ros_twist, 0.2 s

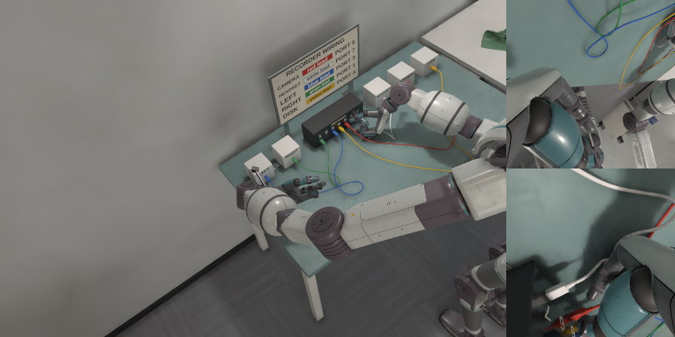R 760 60 48, 72 65 -26, -46 16 -87, 12, tips 21 35 153, 23 81 155, 9 54 91. L 537 425 215, -49 -77 41, 18 37 91, 11, tips 21 -36 153, 23 -80 155, 9 -54 93. Base. Camera -248 924 1560, 58 -21 -79, -55 -81 -19

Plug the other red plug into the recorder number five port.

right_twist: {linear: {x: -0.043, y: -0.055, z: 0.018}, angular: {x: 0.00, y: 0.00, z: 0.00}}
right_gripper: {position: 0.011}
right_thumb: {thumb_x: 0.000, thumb_y: 0.000, thumb_z: 0.000}
right_index: {index_x: 0.000, index_y: 0.000, index_z: 0.000}
right_middle: {middle_x: 0.000, middle_y: 0.000, middle_z: 0.000}
left_twist: {linear: {x: 0.000, y: 0.000, z: 0.000}, angular: {x: 0.00, y: 0.00, z: 0.00}}
left_gripper: {position: 0.011}
left_thumb: {thumb_x: 0.000, thumb_y: 0.000, thumb_z: 0.000}
left_index: {index_x: 0.000, index_y: 0.000, index_z: 0.000}
left_middle: {middle_x: 0.000, middle_y: 0.000, middle_z: 0.000}
cmd_vel: {linear: {x: 0.000, y: 0.000}, angular: {z: 0.00}}
